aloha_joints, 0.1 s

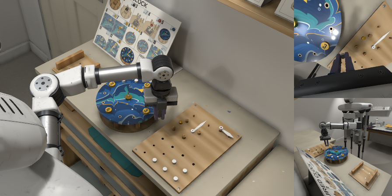R joints -51 100 83 100 78 95 90, 744 3 77, -1 -1 -100, 64 -77 0, 13. Torso joints 584. Base. Camera 23 -420 1020, 58 39 -72, 57 -82 2
[-0.898, 1.750, 1.446, 1.744, 1.359, 1.661, 1.579, 0.12, 0.584, 0.000, 0.000, 0.000]

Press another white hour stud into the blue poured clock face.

[-0.875, 1.754, 1.459, 1.562, 1.383, 1.685, 1.739, 0.06, 0.584, 0.000, 0.000, 0.000]
